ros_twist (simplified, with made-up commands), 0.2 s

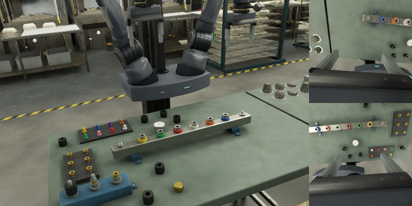R 421 -222 1248, 0 0 -100, 0 -100 0, 100. L 395 208 1185, 0 0 -100, 0 -100 0, 110. Base. Camera 1341 -522 1437, -86 29 -41, 35 93 -7

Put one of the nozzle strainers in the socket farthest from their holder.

right_twist: {linear: {x: 0.070, y: -0.192, z: -0.108}, angular: {x: 0.01, y: 0.02, z: 0.00}}
right_gripper: {position: 0.060}
left_twist: {linear: {x: -0.001, y: -0.002, z: 0.001}, angular: {x: 0.00, y: 0.00, z: 0.00}}
left_gripper: {position: 0.110}
cmd_vel: {linear: {x: 0.000, y: 0.000}, angular: {z: 0.00}}
